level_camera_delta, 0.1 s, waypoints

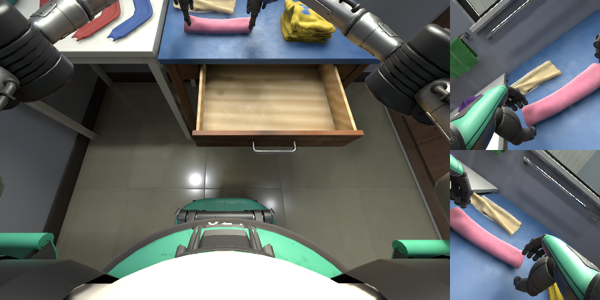R 88 352 615, -8 97 21, 0 -21 98, 48, tips 15 15 124, 21 78 125, 4 78 125, -13 79 122, -28 81 109. L -123 350 634, 7 98 19, -1 19 -98, 48, tips 14 -15 125, 21 -78 125, 4 -78 125, -12 -79 122, -28 -80 109. Base. Head 0 56. Camera 1177, 0 94 35, 100 0 0

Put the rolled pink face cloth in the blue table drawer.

R497503521499501500501t500500500i500499500r500500500l500500500 L502501508499500500501t500500500i500500500m500500500r500500500l500500500 B500500500 E500499
